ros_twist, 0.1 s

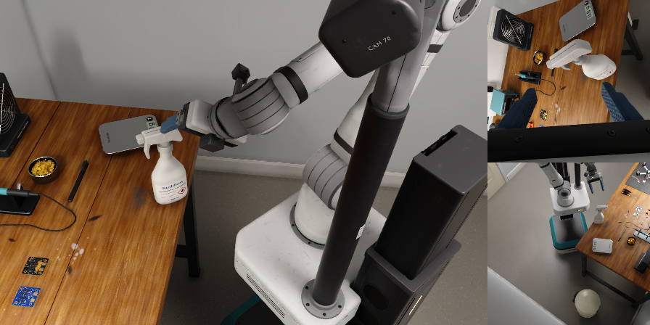R 248 244 1137, 70 15 -70, -38 -74 -54, 85. Camera -297 587 1736, 51 -46 -73, -64 -77 3

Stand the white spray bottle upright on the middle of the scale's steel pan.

twist: {linear: {x: 0.040, y: -0.018, z: 0.005}, angular: {x: 0.48, y: 0.52, z: -0.25}}
gripper: {position: 0.085}
